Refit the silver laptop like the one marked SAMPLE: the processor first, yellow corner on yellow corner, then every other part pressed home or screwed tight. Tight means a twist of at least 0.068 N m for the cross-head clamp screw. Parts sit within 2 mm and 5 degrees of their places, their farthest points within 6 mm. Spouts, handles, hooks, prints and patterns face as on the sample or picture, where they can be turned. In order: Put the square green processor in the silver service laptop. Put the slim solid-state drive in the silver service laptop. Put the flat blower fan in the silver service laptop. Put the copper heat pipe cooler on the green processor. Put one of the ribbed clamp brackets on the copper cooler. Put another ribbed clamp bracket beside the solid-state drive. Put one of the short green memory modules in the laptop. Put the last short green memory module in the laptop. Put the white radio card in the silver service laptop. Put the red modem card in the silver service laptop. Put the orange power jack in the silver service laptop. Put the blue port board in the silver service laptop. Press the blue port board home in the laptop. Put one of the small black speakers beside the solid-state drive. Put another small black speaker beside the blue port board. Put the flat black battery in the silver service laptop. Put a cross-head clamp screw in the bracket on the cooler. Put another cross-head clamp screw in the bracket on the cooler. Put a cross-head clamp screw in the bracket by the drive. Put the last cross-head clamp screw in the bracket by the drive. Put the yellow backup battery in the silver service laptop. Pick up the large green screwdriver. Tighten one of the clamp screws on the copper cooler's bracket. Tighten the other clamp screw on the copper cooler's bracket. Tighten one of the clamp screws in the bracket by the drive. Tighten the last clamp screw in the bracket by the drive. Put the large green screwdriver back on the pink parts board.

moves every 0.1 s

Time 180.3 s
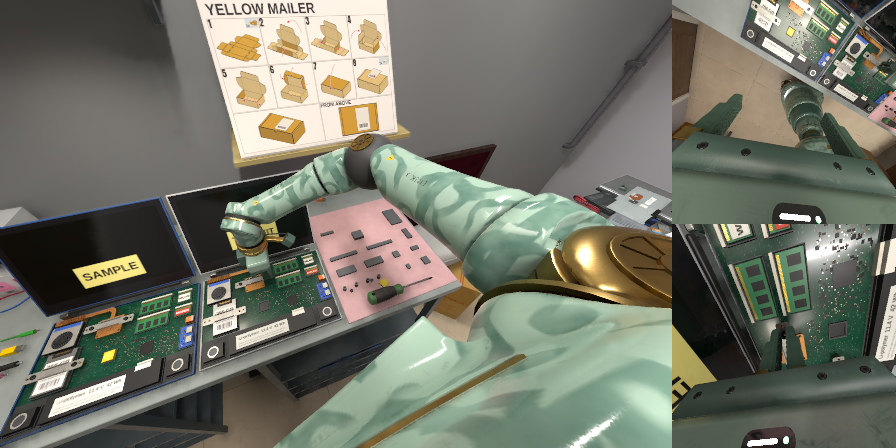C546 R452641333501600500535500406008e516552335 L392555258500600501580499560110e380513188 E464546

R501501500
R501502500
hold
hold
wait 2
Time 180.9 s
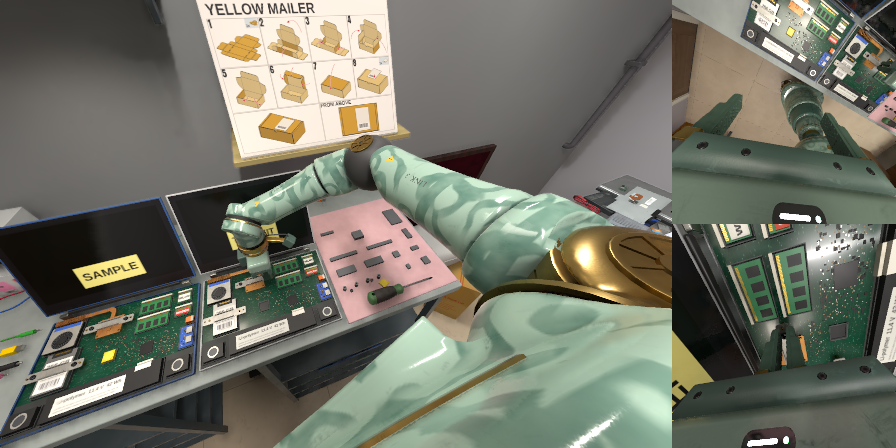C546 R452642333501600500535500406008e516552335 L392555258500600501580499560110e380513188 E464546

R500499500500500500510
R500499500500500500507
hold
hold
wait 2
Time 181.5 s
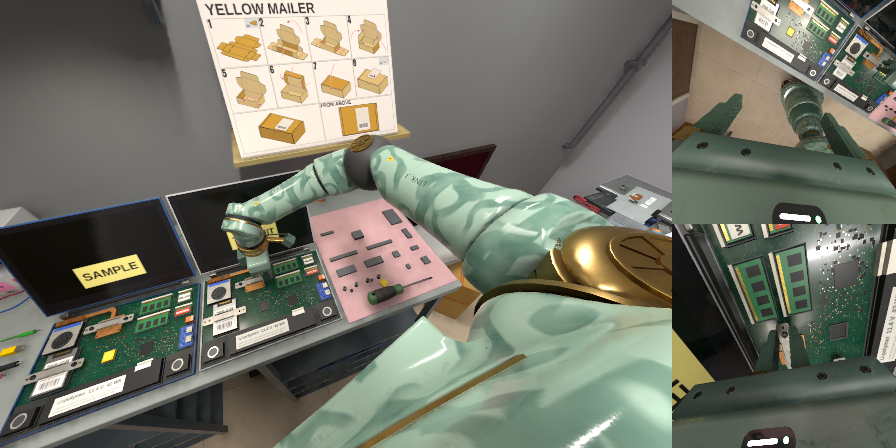C546 R452642334501600500535500406015e516552335 L392555258500600501580499560110e380513188 E464546

R502490499500501500500
R506481498500505500503
R524483495500517500500
R542490492500529500500
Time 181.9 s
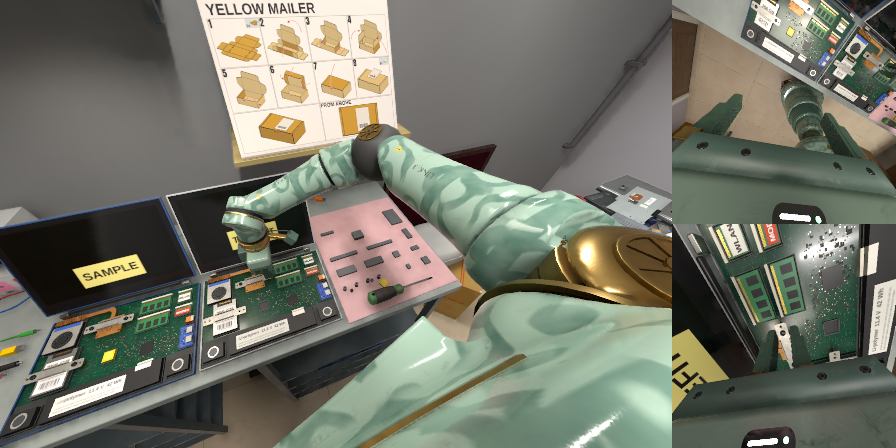C546 R457636333501600501523500403018e521548338 L392556258500600501580499560110e380513188 E464546

R551496492500537500500
R552499491500541500500
R551500490500542500500e547498508
R552500490500542499500
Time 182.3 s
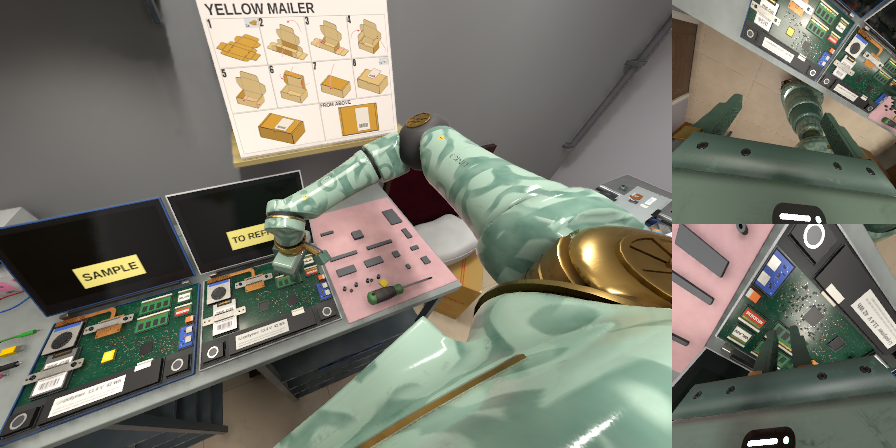C546 R479635329500600501465501406018e541547343 L392555258500600501580499560110e380513188 E464546

R552500490499542499500
R553501490499542500500
R552502491500540500500
R548503491500535499500
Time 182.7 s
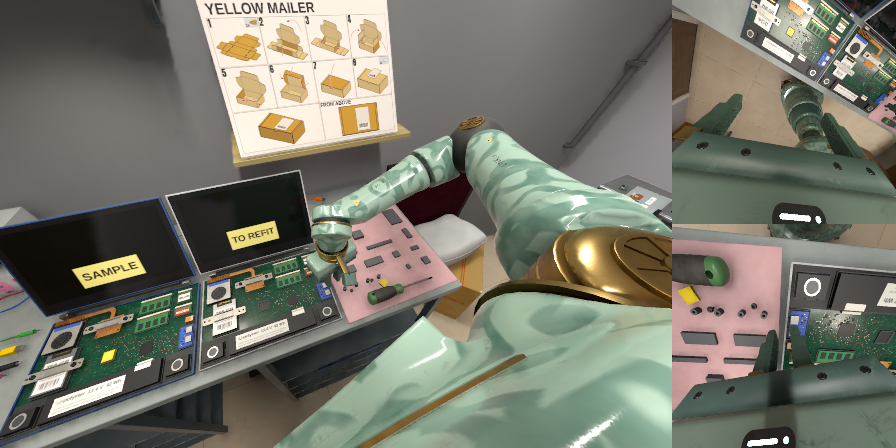C546 R501635325500600501417500444018e564549342 L392555258500600501580499560110e380513188 E464546

R536508493500523499500
R522513495500510499500
R510509498
R503503500
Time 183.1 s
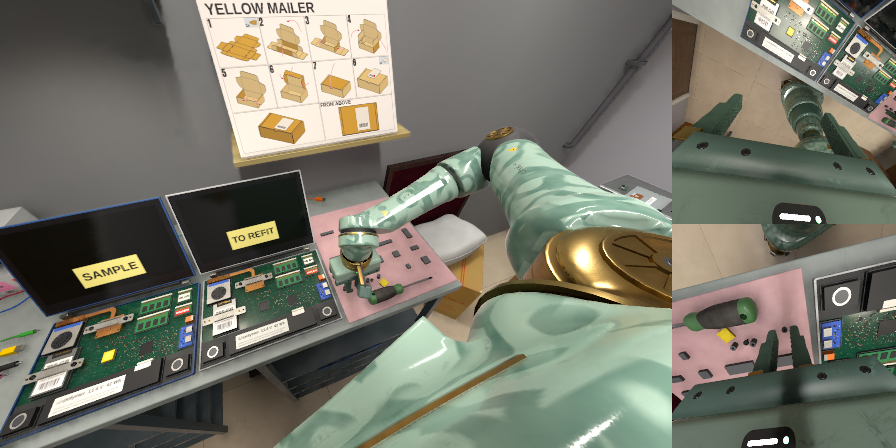C546 R512639323501600501407501464018e574551339 L392555258500600501580499560110e380513188 E464546

hold
hold
R500505499499501500500
R500510499
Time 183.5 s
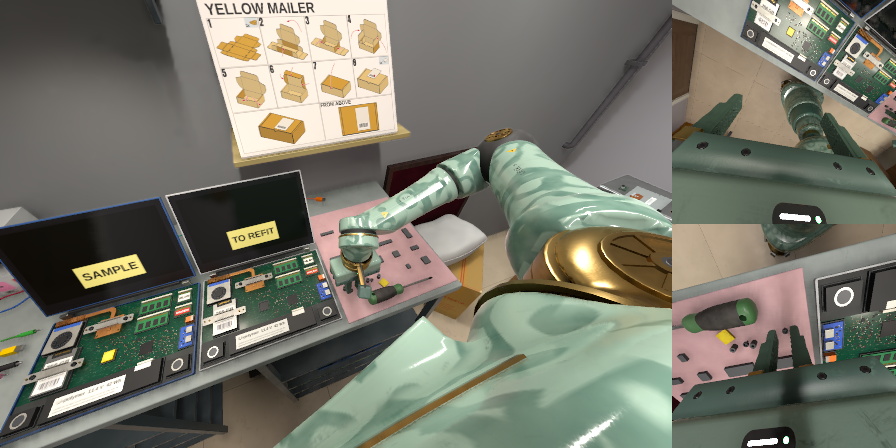C546 R512641323501600500407501464018e574552339 L392555258500600501580499560110e380513188 E464546

R500512499
R500510500500500501500
R500506499
hold
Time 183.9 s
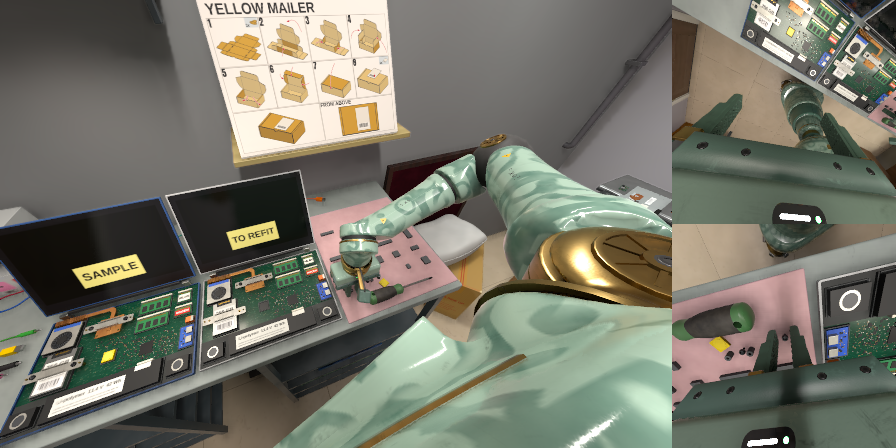C546 R512645323500600499407500464018e573554339 L392555258500600501580499560110e380513188 E464546

hold
R500499500500500500482
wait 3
R500500500
hold
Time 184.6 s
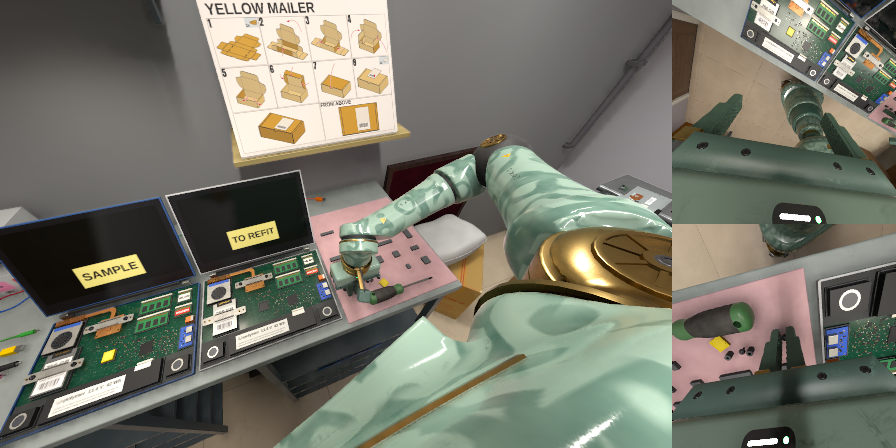C546 R512645323500600499407500464008e573554339 L392555258500600501580499560110e380513188 E464546

hold
R500489500
R498479499500502500500
R484474495500509500500e488489505
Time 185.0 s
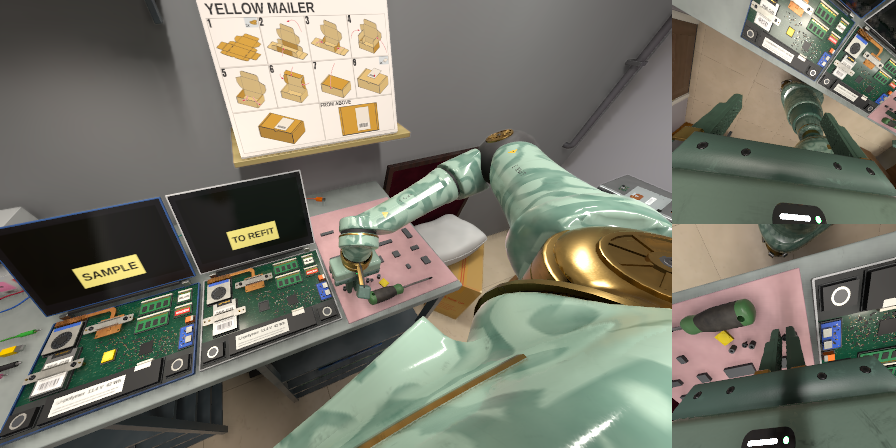C546 R511639322500600500405500467008e574552339 L392555258500600501580500560110e380513188 E464546

R467475492500517500500
R452484489500525499500
R443495487500530499500
R440500486500531500500
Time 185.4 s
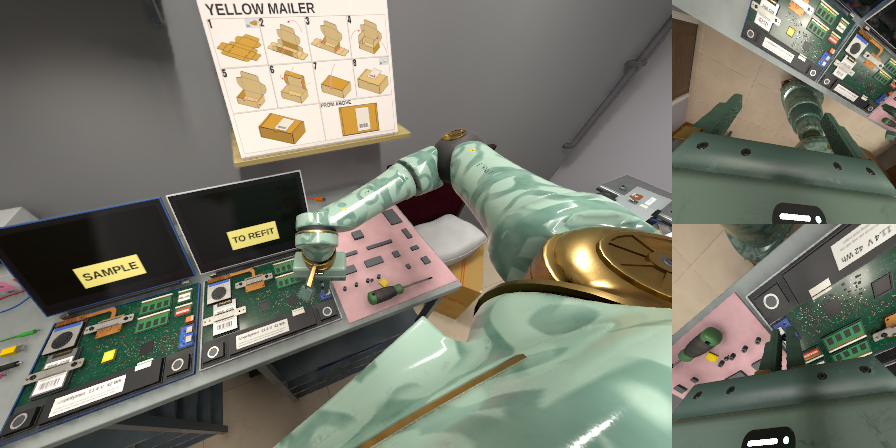C546 R489634317501600500400501506008e556554342 L392556258500600501580500560110e380513188 E464546

R439500485500532501500
R439500486501533501500
R440500486501533501500
R440500487501533501500
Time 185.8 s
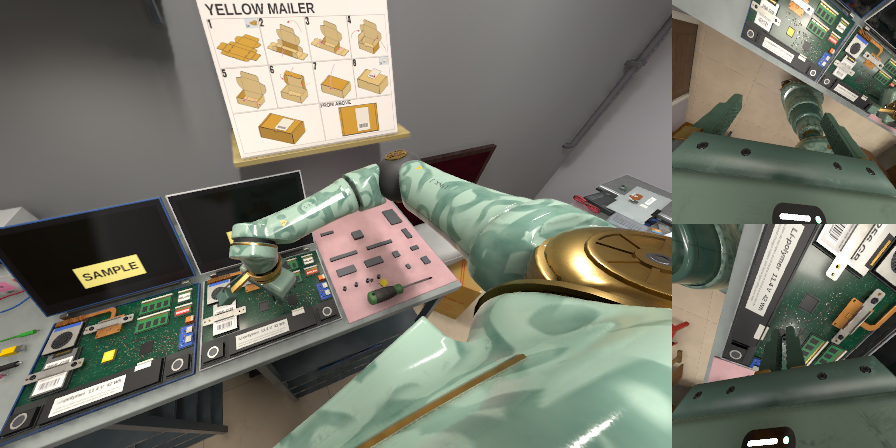C546 R463634311501600500415501553008e530562338 L392555258500600501580500560110e380513188 E464546

R440500487500532501500
R440500487500532501500
R440500487501532501500
R442502488501528501500
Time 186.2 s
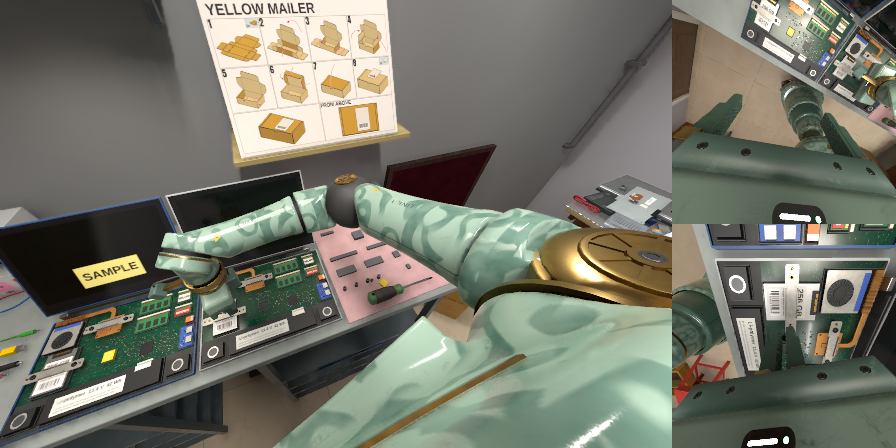C546 R436634305501600500450501586008e507566326 L392555258500600501580500560110e380513188 E464546

R446506488501522501500
R463512492501513501500
R480515497501505501500
R493511501
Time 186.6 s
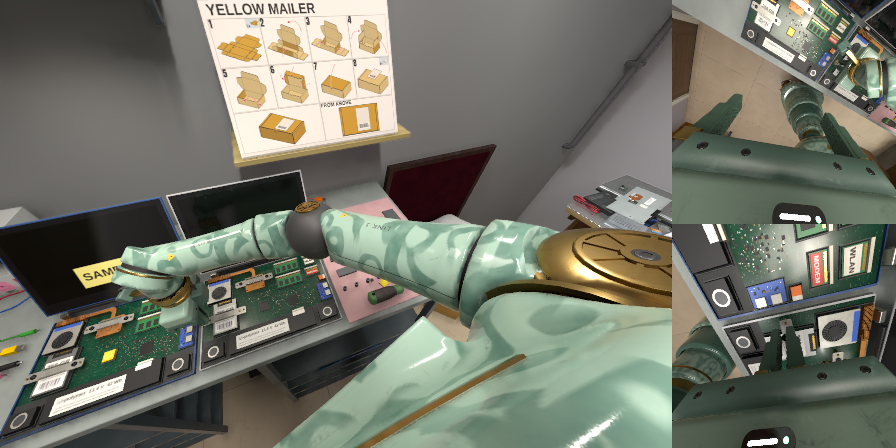C546 R422639301502600500465500594008e492569311 L392556258500600501580499560110e380513188 E464546

R499504502501500501500
hold
R501500501
hold
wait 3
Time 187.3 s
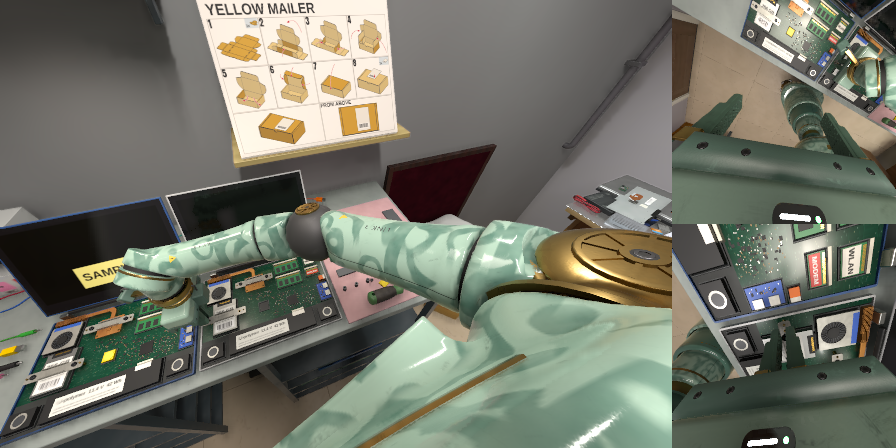C546 R422639301501600501465500594008e492569310 L392555258500600501580499560110e380513188 E464546

R500500501
hold
hold
hold
R500501499
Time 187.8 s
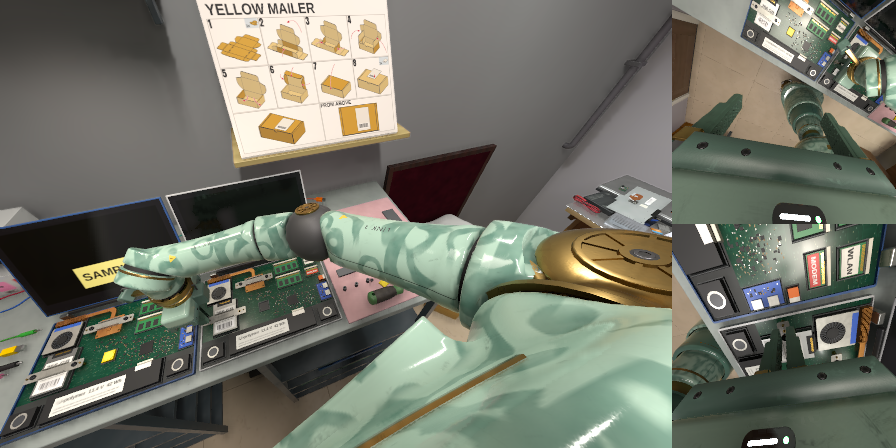C546 R422639302501600501465500594008e492569310 L392555258500600501580499560110e380513188 E464546

R500503499
R500504499
R500504500
hold
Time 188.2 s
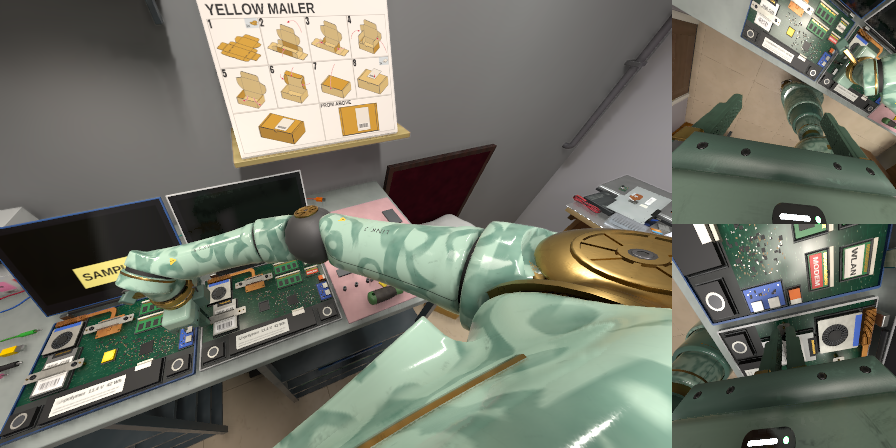C546 R422641302501600501465500594008e492570309 L392555258500600501580499560110e380513188 E464546

hold
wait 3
R500501500
hold
R501501500
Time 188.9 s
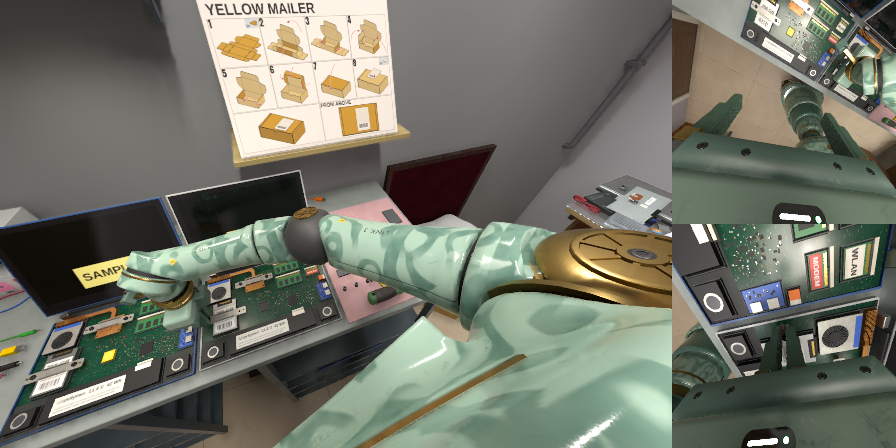C546 R422642302501600501465500594008e492570309 L392555258500600501580499560110e380513188 E464546

R501501500
hold
hold
hold
R500500500
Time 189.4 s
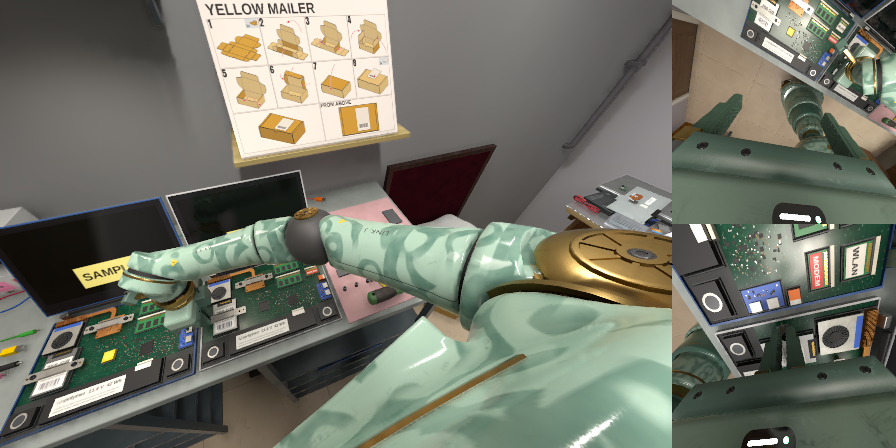C546 R422642302501600501465500594008e492570309 L392555258500600501580499560110e380513188 E464546

R500501500500501500510
R500501499500501500507
hold
hold
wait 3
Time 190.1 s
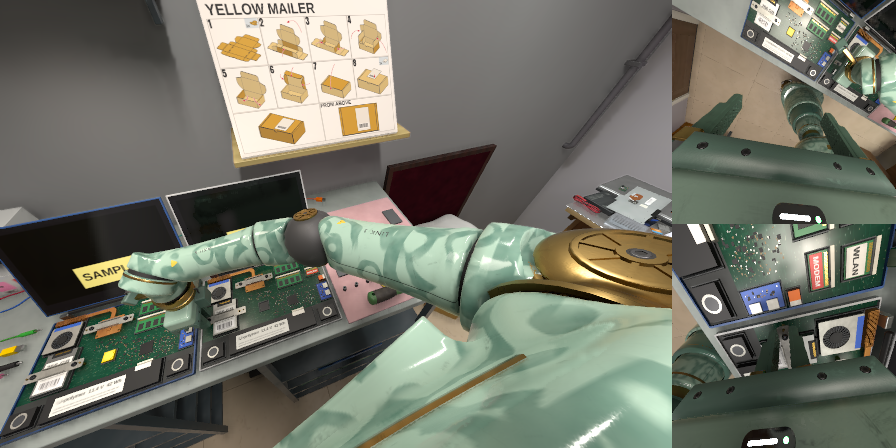C546 R422643302501600501466500594015e492571308 L392555258500600501580499560110e380513188 E464546

R502489500500499500500
R506480501500496500503
R523482508500486501500
R543490512500475500500
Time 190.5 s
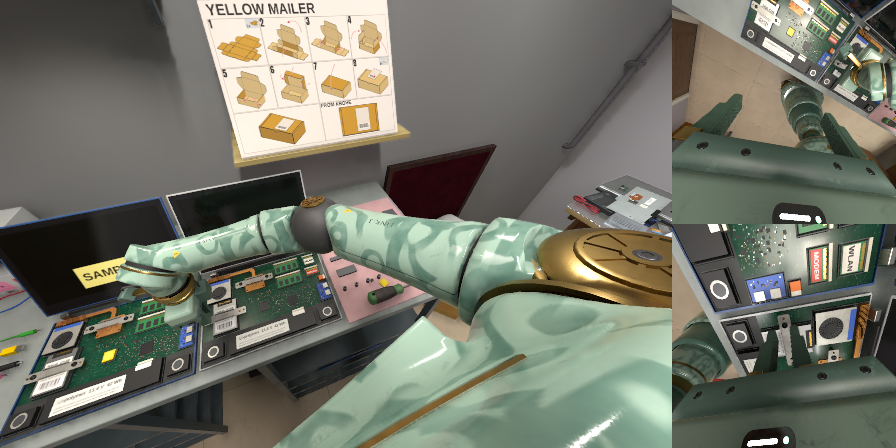C546 R426637303500600501457499590018e496568316 L392556258500600501580499560110e380513188 E464546

R550496514499466500500
R549499513499461499500
R547499513500459499500
R546500512500459499500
